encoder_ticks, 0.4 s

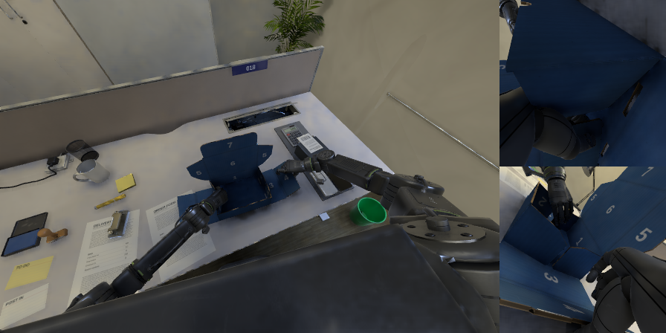R joints 30 51 -60 64 140 -50 -109, 465 -261 787, 12 36 -93, 30 88 38, 28, tips 13 11 91, 13 68 91, 5 36 62, -8 34 56, -18 33 50. L joints 9 27 -54 94 -5 -26 -24, 453 48 763, 69 14 -71, -21 98 0, 0, tips 11 -32 104, 18 -43 106, 4 -43 104, -10 -41 102, -23 -40 91. Torso joints 801. Base. Camera 118 -18 1459, 54 -13 -83, -23 -97 0
2386,2625,1360,2781,3645,1475,807,28,13,11,91,13,68,91,5,36,62,-8,34,56,-18,33,50,2150,2350,1438,3114,1994,1750,1770,0,11,-32,104,18,-43,106,4,-43,104,-10,-41,102,-23,-40,91,801,0,0,2048

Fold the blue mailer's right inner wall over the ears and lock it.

2388,2666,1348,2894,3623,1537,873,28,13,11,90,13,68,91,5,36,63,-8,34,56,-18,33,51,2149,2343,1441,3094,1985,1762,1770,0,14,-46,99,17,-33,102,4,-41,103,-10,-39,102,-23,-40,91,801,0,0,2048
